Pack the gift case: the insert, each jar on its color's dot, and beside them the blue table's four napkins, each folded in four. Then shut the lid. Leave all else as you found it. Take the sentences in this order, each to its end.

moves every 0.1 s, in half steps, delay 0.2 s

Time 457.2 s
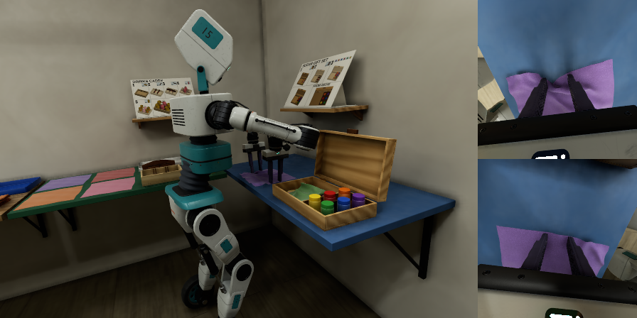C514 R541609556496600508408500461042e562540478 L520608605505599488592500538044e468505656

L496506509
L495506507
R500504500
hold
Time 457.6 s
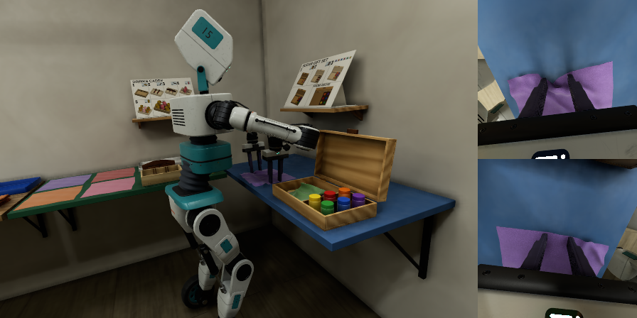C514 R541609556496600508408499461043e562540478 L519608607505599488592500539044e466505657

hold
hold
L499508503
hold
hold
R500506500498500501496 L497508502500500500494
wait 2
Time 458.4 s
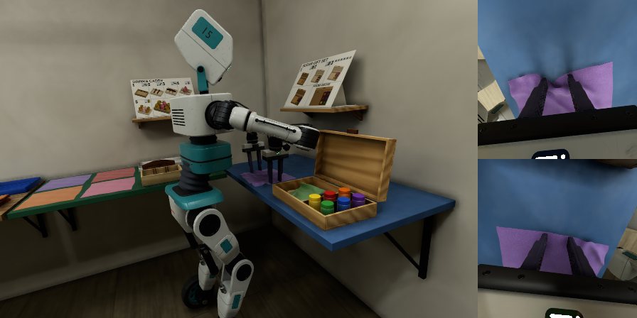C514 R541609556496600508408500461043e562540478 L519608607505599488592500539044e466505657

L499506503
hold
L499508503
R500504500501500502495 L499508503501500502497
R500506500
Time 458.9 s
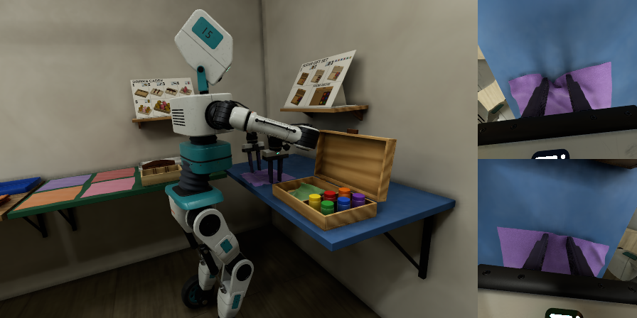C514 R541609556496600507408500461039e562540479 L519608607505599488592500539038e466505658

hold
R499506498498500501500 L499506503
R500506500498500501497 L499506503500500500496
hold
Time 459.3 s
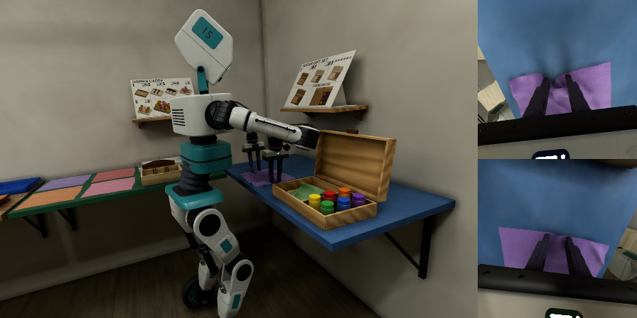C514 R541609556496600508408500461034e562540478 L519608607504599488592500539035e466505657

hold
L498508501
R497504499501500502495 L498508501500500500495
L498506501
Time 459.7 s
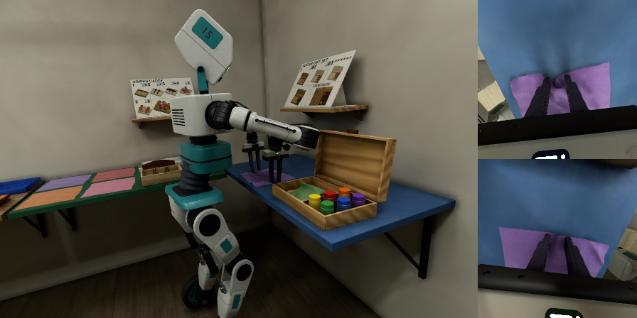C514 R541609556496600508408500461031e562540479 L519608607505599488592500538031e466505658

R500506500
R500506500498500501500
R500506500498500501497 L501506502501498502497
R500504500
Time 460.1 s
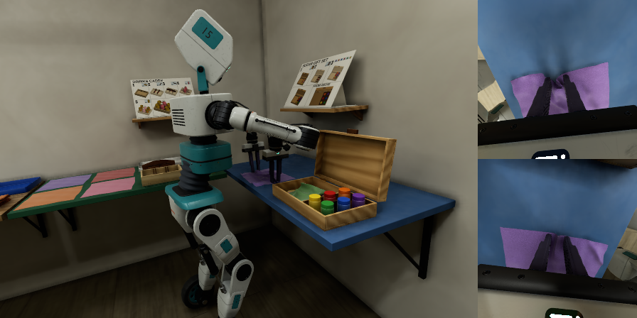C514 R541609556496600508408499461026e562540478 L519608607505599488592500538026e466505658

L500506500500500500500
hold
R499506498500500500495 L498506501498500501495
R499504498
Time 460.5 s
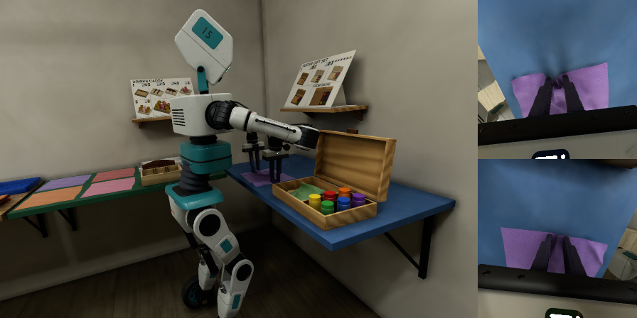C514 R541609557496600507408499461023e562540479 L519608607504599489592500539024e466505657

L499506503500500500500
hold
R500506500499500503496 L498506501500500500496
hold
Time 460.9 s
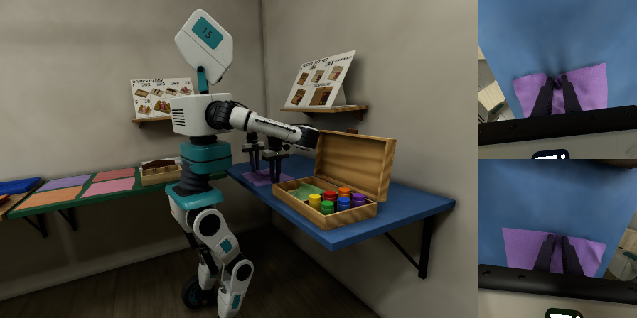C514 R541609556496600508408500461018e562540479 L519608607504599488592501539019e466505658

R500504500500500500500 L500508500
hold
R500504500500500500493 L498506501500500500493
R500504500500500500493 L498506501500500500493
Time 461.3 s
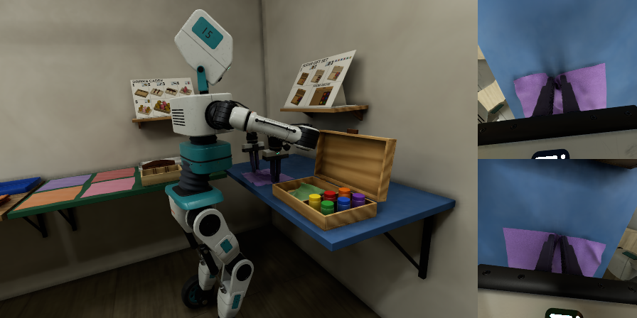C514 R541609556496600508408499461014e562540479 L519608607505599488592500539015e466505658

R499506498498500501495 L501508502500500500495
hold
R500504500 L501506502
hold
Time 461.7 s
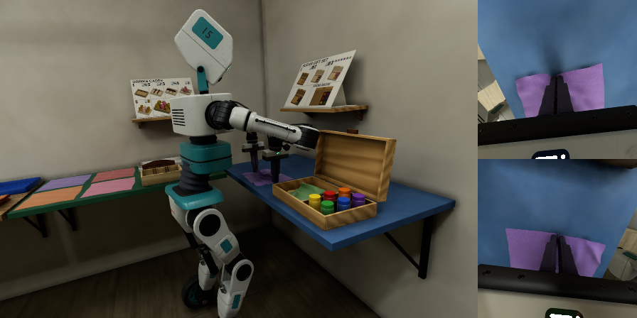C514 R541609556496600507408499461006e562540479 L519608607505599488592500539003e466505658

R500504500
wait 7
L501508502
hold
hold
R500496500 L501500502
R500488500 L501492502
R500476500 L500480500
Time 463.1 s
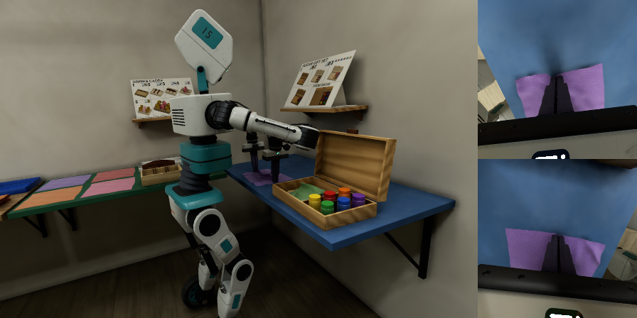C514 R541609556496600507408499461002e562540479 L519608607505599488592500539003e466505658

R500468500 L500468500
R500458500 L500458500
R499454498 L497454499
R499450498 L499450498501500502500
